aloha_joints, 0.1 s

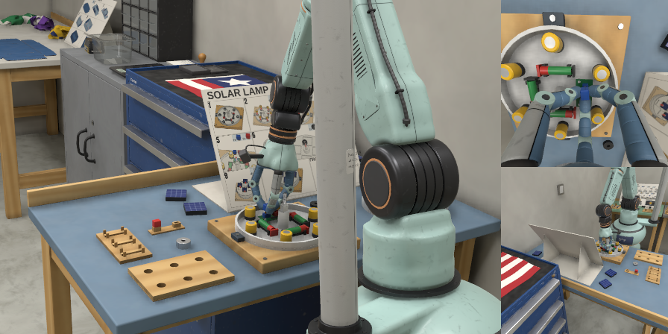R joints 16 21 119 19 35 4, 386 -77 64, 1 15 -99, 81 -58 -8, 8, tips 0 -13 146, 13 7 145, -7 5 144. Torso joints 256. Base. Camera -664 842 655, 73 -60 -34, -62 -78 4
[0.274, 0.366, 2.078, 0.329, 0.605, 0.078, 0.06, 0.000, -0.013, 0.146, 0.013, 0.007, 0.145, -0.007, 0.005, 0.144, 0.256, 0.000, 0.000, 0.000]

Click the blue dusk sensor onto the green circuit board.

[0.273, 0.379, 2.081, 0.334, 0.591, 0.072, 0.00, 0.000, -0.001, 0.140, 0.000, -0.007, 0.136, 0.000, 0.003, 0.141, 0.256, 0.000, 0.000, 0.000]
